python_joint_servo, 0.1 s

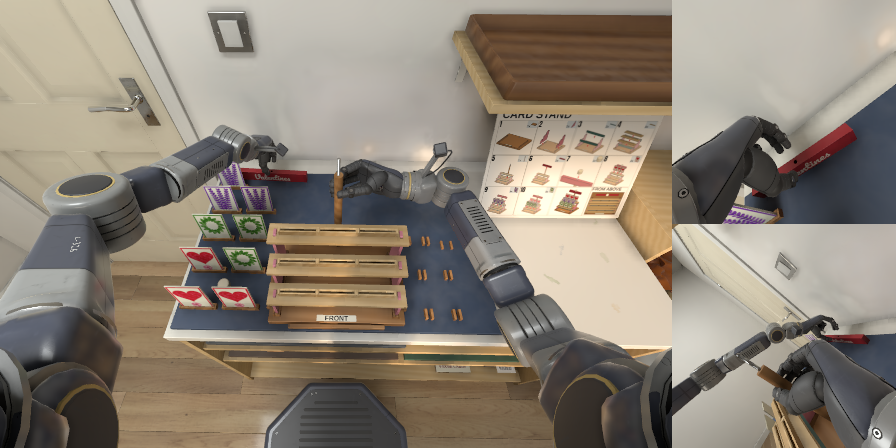R joints 30 40 -51 61 120 -74 -1, 507 -5 243, -55 84 0, 84 55 0, 10, tips 16 34 124, 22 58 126, 4 60 125, -12 60 122, -28 56 109. L joints 20 73 -100 34 73 -27 21, 755 203 79, 13 -1 -99, -99 10 -14, 34, tips 15 -22 125, 24 -71 126, 7 -71 125, -10 -40 66, -22 -39 60. Torso joints 632. Base. Head 0 54. Camera 108 1 683, 58 0 -82, 0 -100 0
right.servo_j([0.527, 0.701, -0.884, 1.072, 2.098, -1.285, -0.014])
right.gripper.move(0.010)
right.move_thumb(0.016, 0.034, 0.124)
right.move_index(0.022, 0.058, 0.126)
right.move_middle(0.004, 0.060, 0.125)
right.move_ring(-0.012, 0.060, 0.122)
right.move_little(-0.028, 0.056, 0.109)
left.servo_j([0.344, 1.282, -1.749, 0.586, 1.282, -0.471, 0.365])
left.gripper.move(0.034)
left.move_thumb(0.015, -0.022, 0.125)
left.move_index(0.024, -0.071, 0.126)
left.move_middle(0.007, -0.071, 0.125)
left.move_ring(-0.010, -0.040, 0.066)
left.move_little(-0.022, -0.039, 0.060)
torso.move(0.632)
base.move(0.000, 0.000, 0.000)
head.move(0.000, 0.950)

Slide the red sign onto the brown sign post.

right.servo_j([0.529, 0.701, -0.885, 1.072, 2.098, -1.286, -0.009])
right.gripper.move(0.000)
right.move_thumb(0.019, 0.065, 0.109)
right.move_index(0.020, 0.039, 0.118)
right.move_middle(0.005, 0.053, 0.122)
right.move_ring(-0.012, 0.054, 0.120)
right.move_little(-0.028, 0.054, 0.108)
left.servo_j([0.317, 1.267, -1.768, 0.548, 1.259, -0.449, 0.421])
left.move_index(0.023, -0.070, 0.126)
left.move_little(-0.021, -0.039, 0.059)
